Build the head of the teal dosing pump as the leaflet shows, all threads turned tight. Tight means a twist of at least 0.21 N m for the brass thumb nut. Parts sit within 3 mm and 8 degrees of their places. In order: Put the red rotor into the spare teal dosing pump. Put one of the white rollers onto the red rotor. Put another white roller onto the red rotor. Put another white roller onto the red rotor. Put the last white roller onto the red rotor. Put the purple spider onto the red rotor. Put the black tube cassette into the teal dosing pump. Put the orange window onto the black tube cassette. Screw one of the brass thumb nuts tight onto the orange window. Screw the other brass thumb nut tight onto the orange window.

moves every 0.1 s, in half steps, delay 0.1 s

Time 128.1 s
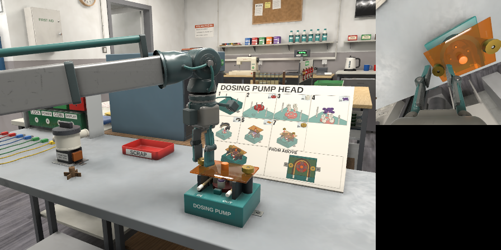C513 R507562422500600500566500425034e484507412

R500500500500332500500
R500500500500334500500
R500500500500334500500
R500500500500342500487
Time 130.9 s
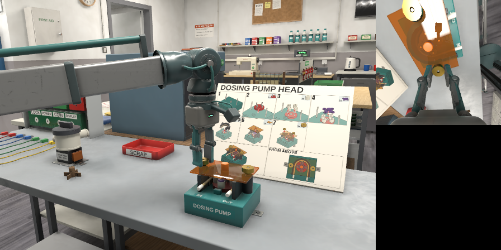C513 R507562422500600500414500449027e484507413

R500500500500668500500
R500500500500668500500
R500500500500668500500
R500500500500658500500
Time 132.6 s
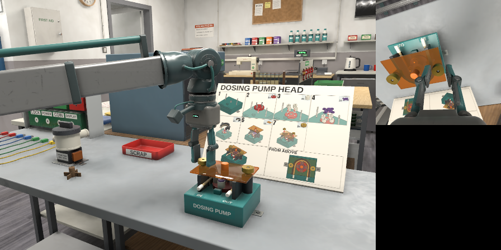C513 R507562422500600500419500558034e484507413

R500500500500344500500
R500500500500344500500
R500500500500344500500
R500500500500344502500
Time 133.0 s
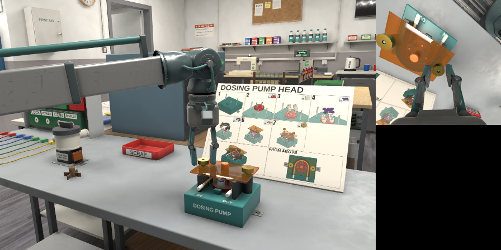C513 R507562422500600500405500470034e484507413

R500500500500344502500
R500500500500342502500
R500500500500342500500
R500500500500344500500
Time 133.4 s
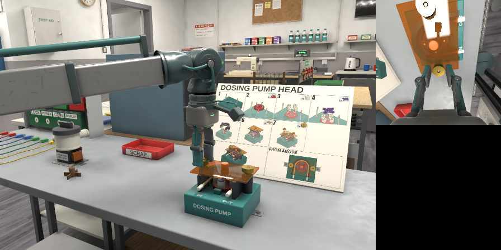C513 R507562422500600500459500409034e484507413

R500500500500344500500
R500500500500344500500
R500500500500344500500
R500500500500344500500
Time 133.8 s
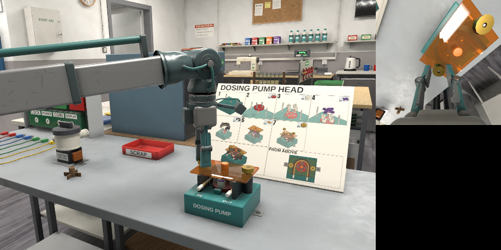C513 R507562422500600500540500409034e484507413

R500500500500344500500
R500500500500342500500
R500500500500342500500
R500500500500344500500
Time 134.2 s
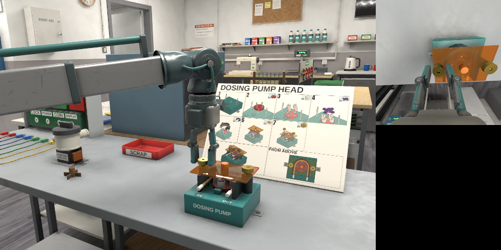C513 R507562422500600500591500459034e484507413

R500500500500344500500
R500500500500344500500
R500500500500344500500
R500500500500344500500
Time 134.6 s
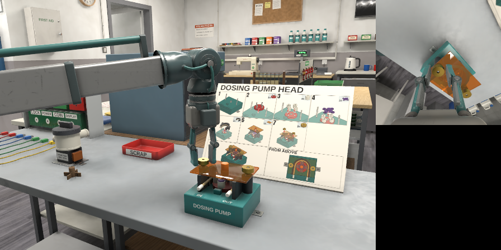C513 R507562422500600500586500550034e484507413

R500500500500344500500
R500500500500342500500
R500500500500350500466
R500500500500390500500
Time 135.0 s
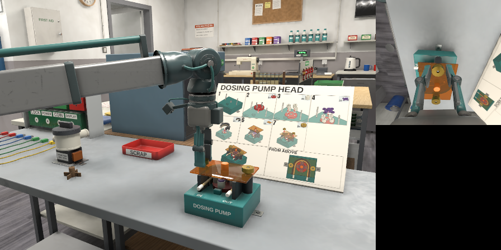C513 R507562422500600500520500598034e484507413

R500500500500436500500
hold
hold
hold
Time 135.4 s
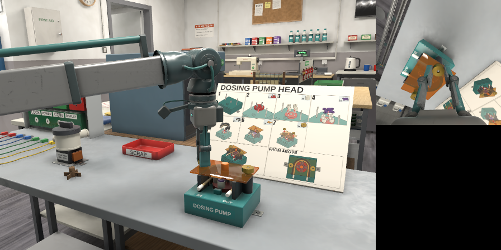C513 R507562422500600500483500599025e484507413

hold
hold
R500500500500548500500
R500500500500598500500
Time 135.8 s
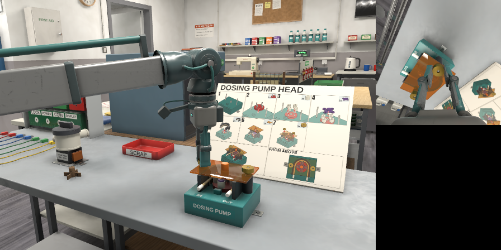C513 R507562422500600500483500599025e484507413

R500500500500640500500
R500500502500658500500
R500500502500664500500
R500500502500666500500
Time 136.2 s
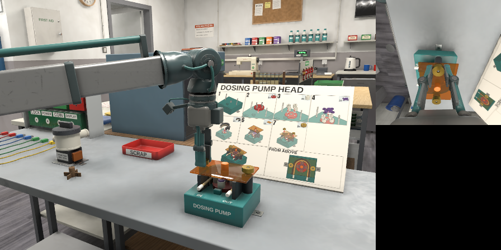C513 R507562422500600500551500586025e484507412

R500500502500666500500
R500500502500666500500
R500500502500666500500
R500500502500666500500
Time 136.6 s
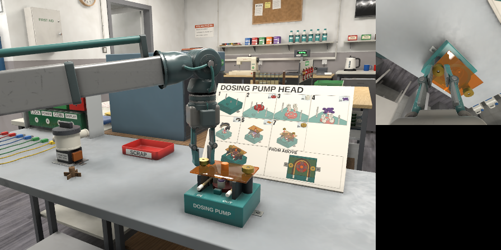C513 R507562422500600500599500515025e484507412

R500500502500668500500
R500500502500668500500
R500500502500668500500
R500500502500666500500
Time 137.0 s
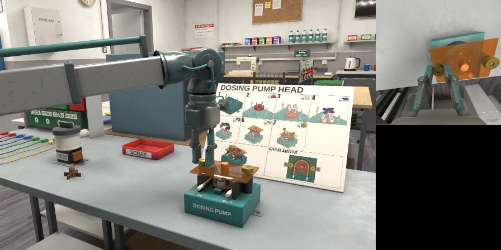C513 R507562422500600500565500424025e484507412

R500500502500666500500
R500500502500666500500
R500500502500666500500
R500500502500666500500
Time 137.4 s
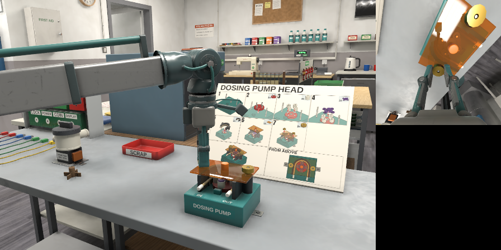C513 R507562422500600500482500402025e484507412

R500500502500668500500
R500500500500662500500
R500500500500640500500
R500500500500614500500
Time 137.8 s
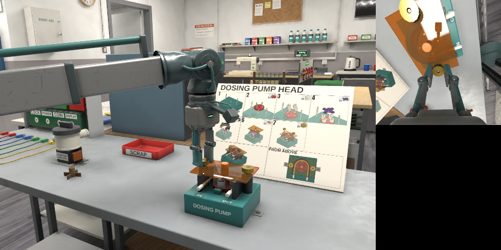C513 R507562422500600500414500450025e484507412

R500500500500592500500
R500500500500582500500
R500500500500576500500
R500500500500576500500
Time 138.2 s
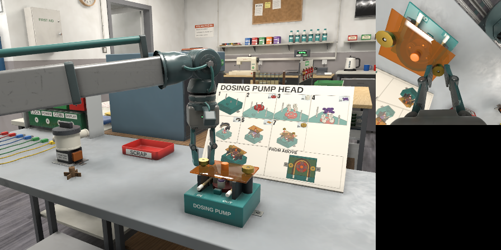C513 R507562422500600500400500495025e484508412

R500500500500574500500
R500500500500574500500
R500500500500574500500
R500500500500576500500
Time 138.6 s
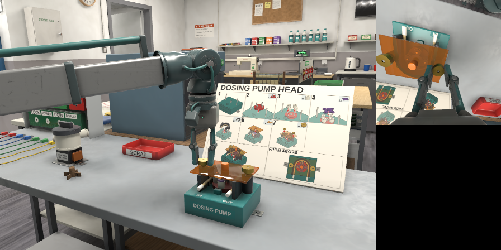C513 R507562422500600500405500530025e484508412

R500500500500576500500
R500500500500576500500
R500500500500574500500
R500500500500570500500
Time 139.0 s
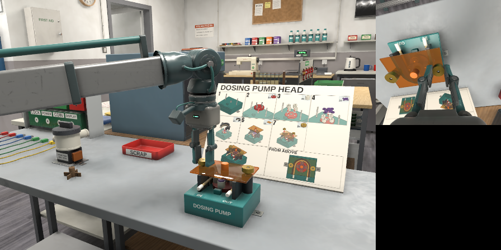C513 R507562422500600500427500569025e484508412

R500500500500552500500
R500500500500532500500
R500500500500498500500
hold
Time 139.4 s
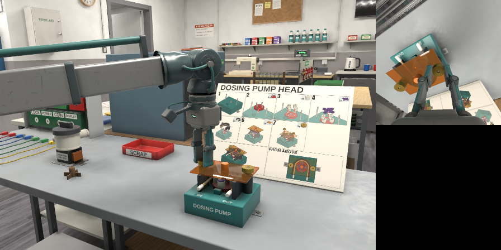C513 R507562422500600500443500582025e484508412

hold
hold
hold
R500500500500498500510
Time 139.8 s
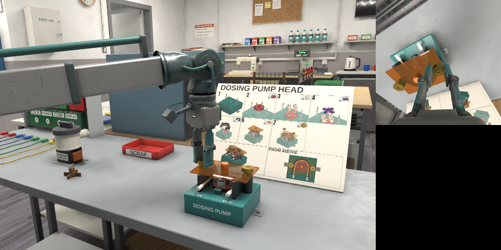C513 R507562422500600500440500580025e484508412

R500498500500498500500
R498486500500496500500
R494470498500490500500
R482434492500468500500
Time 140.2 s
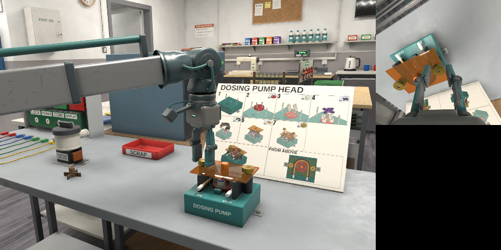C513 R507561422500600500439500579035e484507412

R464402484500440500500
R442376476500406500500
R426370468500382500540
R420386466500372500540
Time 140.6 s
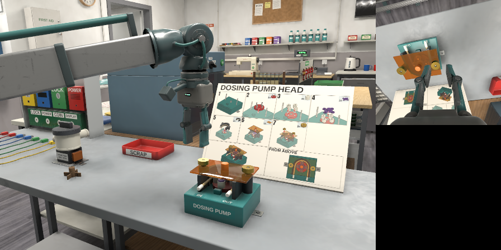C513 R501546419500600500416500555035e480496411

R424412468500378500540
R442446476500406502540
R462472484498438502540
R482490492498466502531
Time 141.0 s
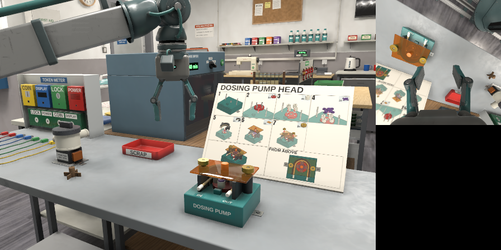C513 R490532415500600500400500494076e467482406

hold
R498498498500494500500
R500500500
R500500500
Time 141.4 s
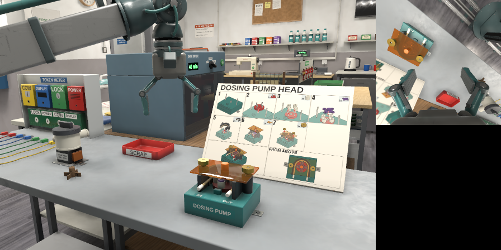C513 R489532414500600500401500487096e466482405

hold
hold
hold
hold
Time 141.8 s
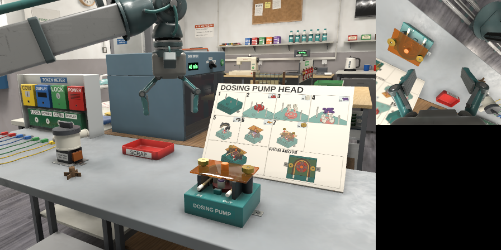C513 R489532414500600500401500487096e466482405

hold
hold
hold
hold
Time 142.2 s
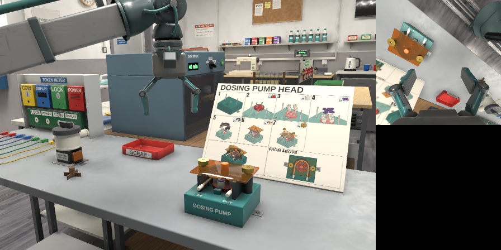C513 R489532414500600500401500487096e466482405

done
